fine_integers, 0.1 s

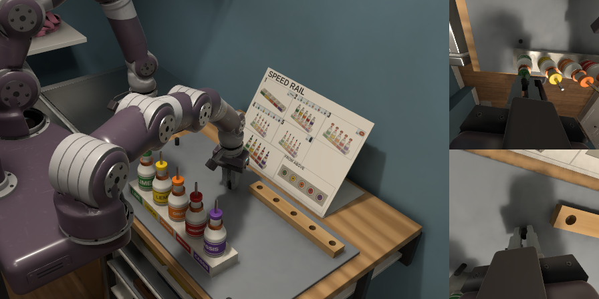R 573 40 883, 9 4 -100, 42 -91 0, 14. L 361 154 1058, -1 1 -100, -11 -99 -1, 14. Base. Camera -188 -831 1806, 53 63 -57, 78 -62 4
57310,4035,88269,-30473,-6711,-1445,1410,36089,15446,105816,-31304,1652,121,1408,0,0,0

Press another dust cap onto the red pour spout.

57267,4021,88176,-30471,-6702,-1446,0,36066,15524,105149,-31311,1655,101,0,10,13,0
